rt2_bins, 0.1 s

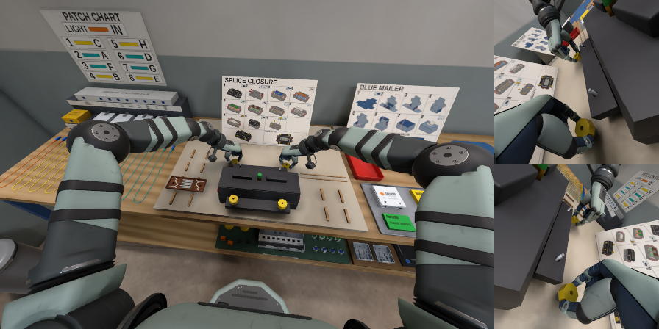R 608 -111 52, -1 0 -100, 47 88 -1, 13, tips 13 21 104, 13 56 105, 5 36 55, -9 34 49. L 609 112 51, 1 0 -100, -45 89 0, 13, tips 13 -21 104, 13 -56 105, 6 -37 55, -8 -34 50. Base. Head 6 49. Camera 134 8 583, 65 7 -76, 10 -99 0

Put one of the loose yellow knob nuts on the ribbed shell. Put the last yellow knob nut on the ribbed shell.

0 128 128 130 128 128 128 255 128 128 128 128 128 128 128 128 128 128 128 128 128 128 130 128 128 128 255 128 128 128 128 128 128 128 127 127 128 127 127 128 128 128 128 128
